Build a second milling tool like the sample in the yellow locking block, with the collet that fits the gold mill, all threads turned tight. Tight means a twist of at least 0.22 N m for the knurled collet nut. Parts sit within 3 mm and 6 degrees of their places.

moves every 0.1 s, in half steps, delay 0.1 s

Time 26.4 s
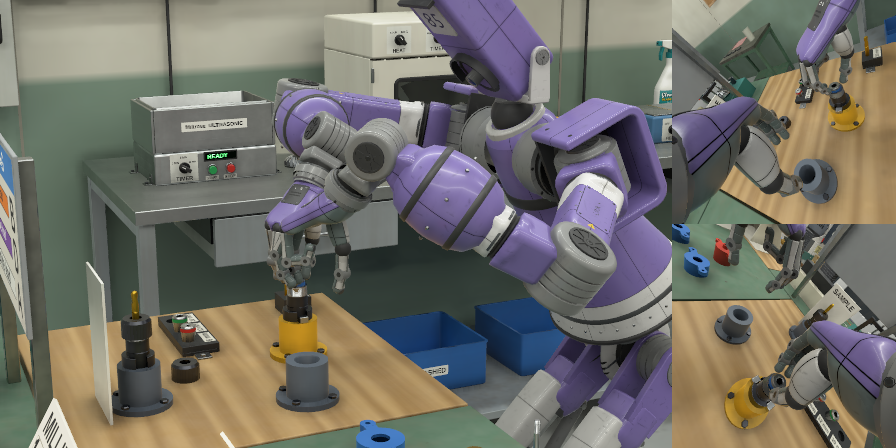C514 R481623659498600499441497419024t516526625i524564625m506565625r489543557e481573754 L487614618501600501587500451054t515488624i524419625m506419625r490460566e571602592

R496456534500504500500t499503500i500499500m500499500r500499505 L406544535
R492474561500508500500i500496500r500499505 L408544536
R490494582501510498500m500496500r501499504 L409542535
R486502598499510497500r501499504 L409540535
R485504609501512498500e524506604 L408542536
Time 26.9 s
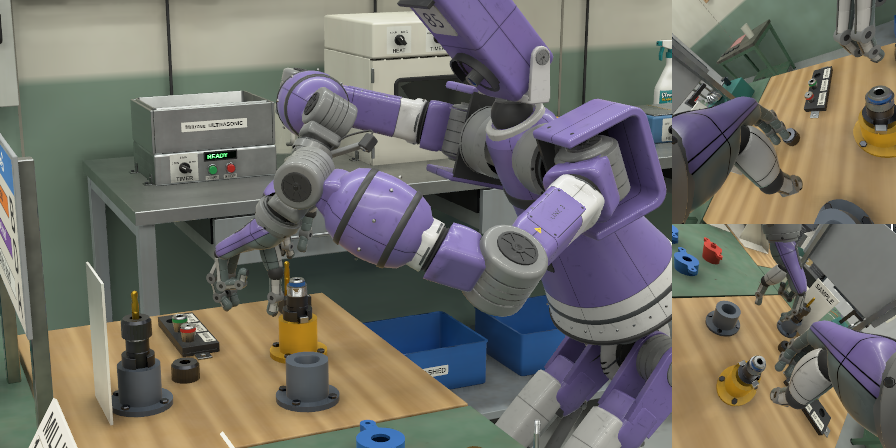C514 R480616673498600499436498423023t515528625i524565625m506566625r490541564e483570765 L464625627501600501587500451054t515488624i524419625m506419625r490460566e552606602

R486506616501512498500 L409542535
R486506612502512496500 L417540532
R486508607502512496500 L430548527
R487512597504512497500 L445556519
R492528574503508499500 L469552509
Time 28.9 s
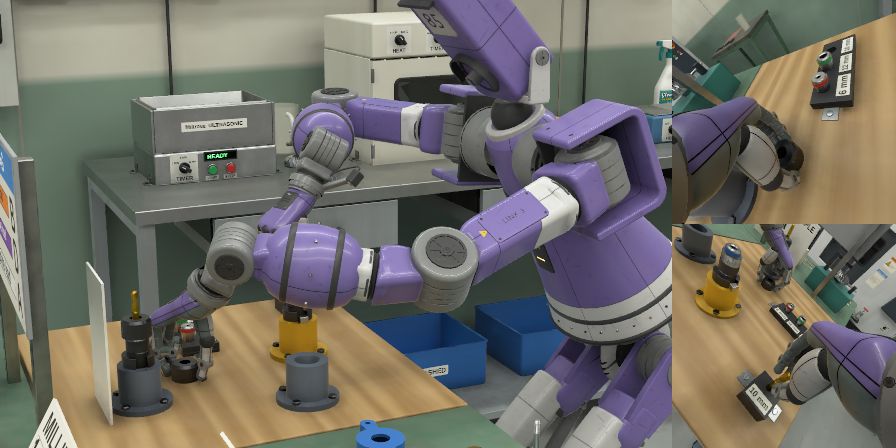C514 R476639711500600500426500433012t515534625i524560625m506561625r490540566e498584803 L440653636500600500587500451040t515481624i524427625m506426625r490460566e533612623

Rt500506500i500494500m500495500 Lt500496500i500504500m500505500
Rt500506500i500494500m500495500 Lt500493499m500503499
Rt500501499m500494500 Lt502475493i499511497m500510496r500500498
Rt500507498i499498499m500498499r500500499 Lt504460484i498519494m499518492r500500497
Rt501509497i498498498m500499498r500500497 Lt505457481i497521493m499520491
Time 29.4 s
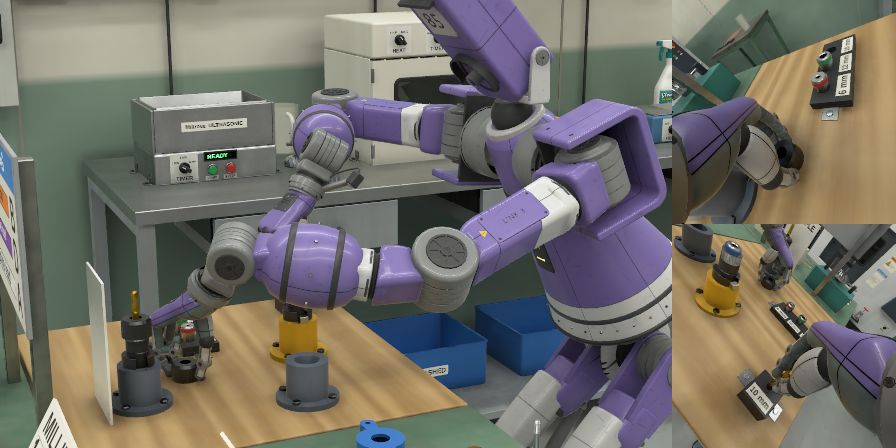C514 R475639711500600500426500433002t515537625i525554626m506554626r490540566e498585803 L440653636500600500587500451033t515478624i524429625m506429625r490460565e533612623

Rt501510497 Lt505457481i497523493m499522491r500500497
R500498500t501509497i499495498m500496498r500500497 L500496500r500500497
R500484500t501508498i499494499r500500497 L500478500e500484491
R500466500 L500454500t504458481r500499497
R501446498r500501498 L500424500
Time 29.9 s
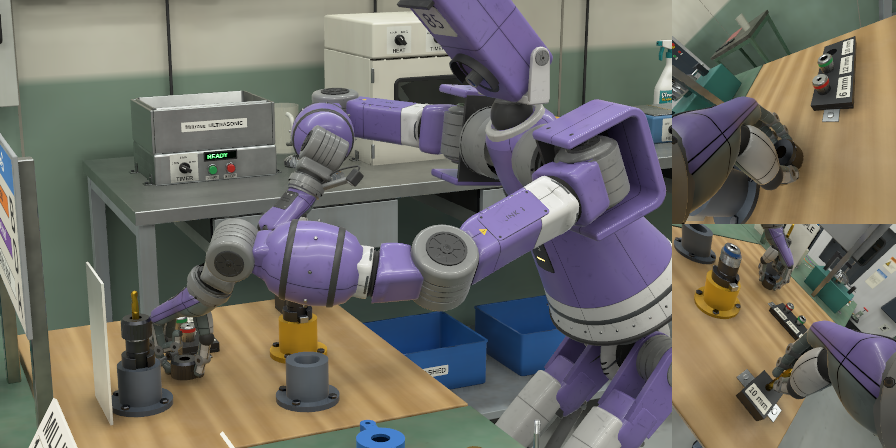C514 R475636711500600500426500433000t515540625i524555626m507555625r490540561e498584804 L440648636500600500587500451032t516476624i525429625m505430625r490459560e533609621

R500432500 L499406502
R500414500e504462500 L499394502r500499498
R501402498r499501499e502458496 L502394501
R502402487e494458486 L505404498
R503414472500498500500e486458470 L512420495i496524492r500499499
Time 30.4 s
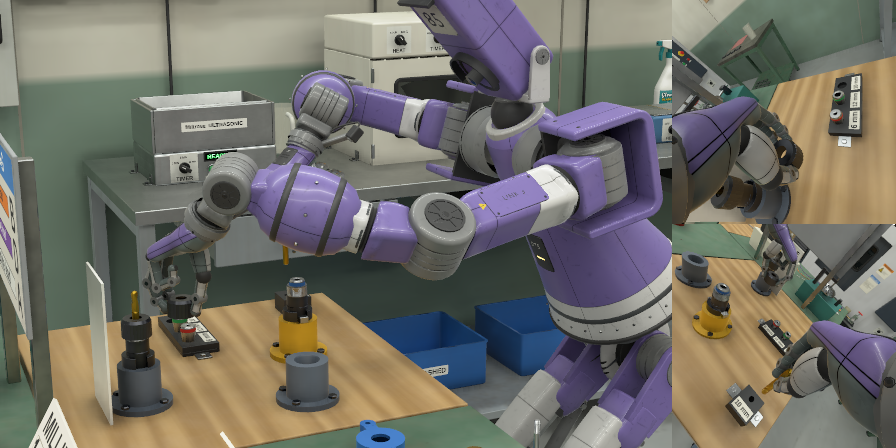C514 R476617711500600500426500433000t515540625i524555626m507555625r490542560e498577803 L440626636500600500587500451032t515476624i525429625m505430625r490458557e531599621

R505432446500494500500 L530436488
R508458426500492500500 L553460480
R511480407500490500500 L578482470
R513492399500488500500 L593490462500500500500
R513498395500488500500e467476401 L603498460
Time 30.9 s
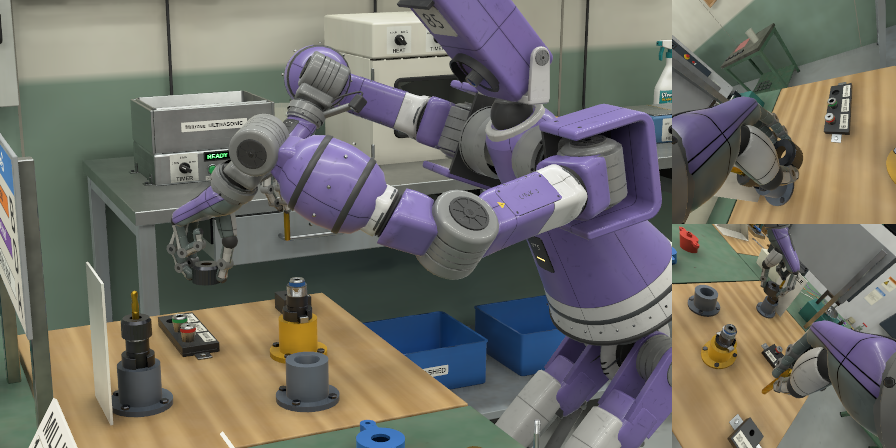C514 R477604694500600500430500428000t515540625i524555626m507555625r489542559e491568789 L453614632500600500587500451032t515476624i523429625m504430625r490457556e537596612

R514498393500488500500e474476400 L606496459
R513498395499488502500 L607498460
R512498396499488502500 L610496459
R510502413497490501500 L607498460e600504452
R509508433498492499500 L608496458
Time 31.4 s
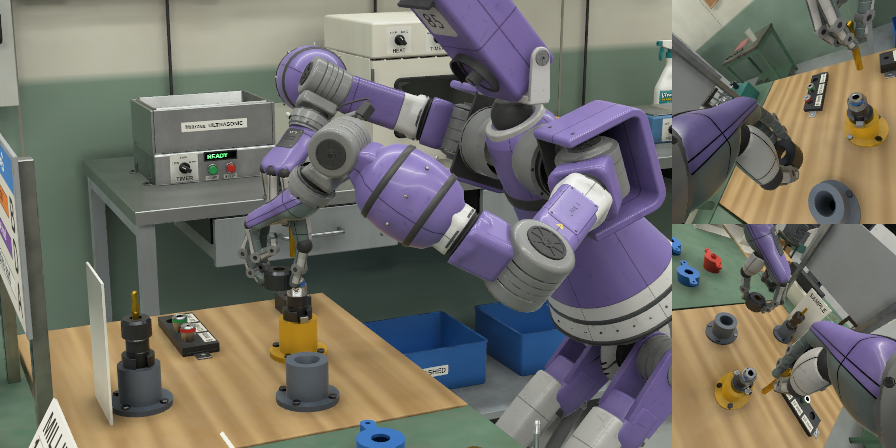C514 R480604667500600501438501421000t515540625i524555626m507555625r489542559e485563764 L480613621499600499587501451032t515476624i523429625m504430625r490457556e559603597

R506518461 L606496459
R503524481 L599496463
R499520493 L579498473
L553498480
L525500490
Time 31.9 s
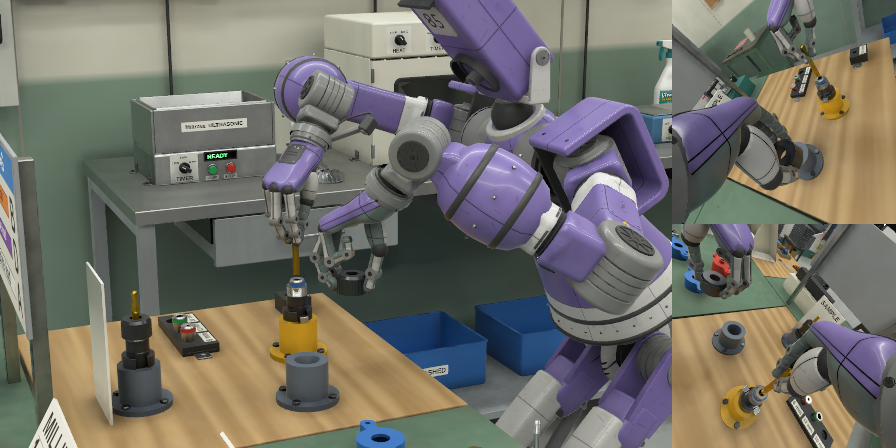C514 R481608659500600500441500420000t515540625i524555626m507555625r489542559e483565754 L503612612499600499587500451032t515476624i523429625m504430625r490457556e585601588

R499500502 L509500496t503458481m501522491
hold
hold
R503504504495500502500
R504506506489500504500
